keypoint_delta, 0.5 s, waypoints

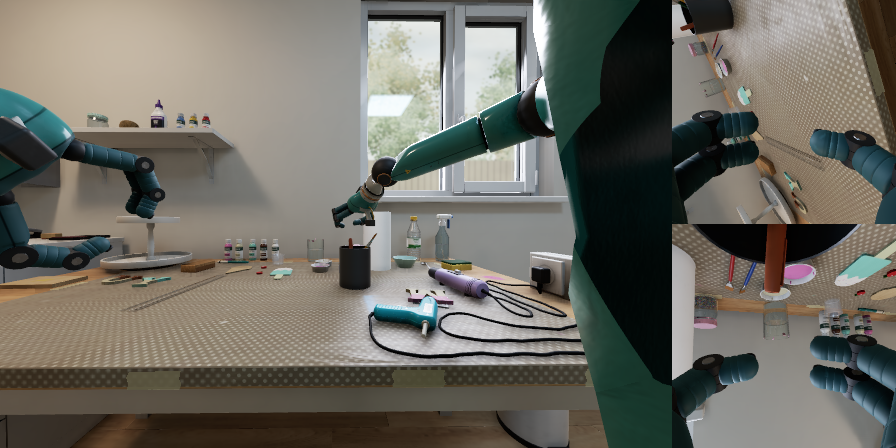R 37 9 721, -36 55 75, -91 -2 -42, 34, tips 0 -26 129, 12 25 130, -12 25 130. L -236 10 255, 20 60 77, -41 77 -49, 34, tips 0 26 130, 12 -25 130, -12 -25 130. Camera 192, 0 1 100, 100 0 0

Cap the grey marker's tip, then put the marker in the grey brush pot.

R524419445496498500504499504t500500501i500500500m500500500 L501500500501497502498503498t500500500i500500500m500500500
